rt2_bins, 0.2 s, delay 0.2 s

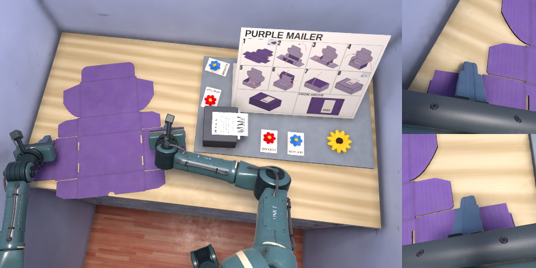R 569 -202 16, 66 -22 -72, -31 -95 0, 0. L 689 190 16, 66 -20 -72, -30 -95 -2, 0. Base. Camera 193 -166 1026, 29 -12 -95, -40 -92 -1

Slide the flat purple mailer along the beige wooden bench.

0 128 133 128 133 142 138 255 116 135 128 132 141 137 255 128 128 128
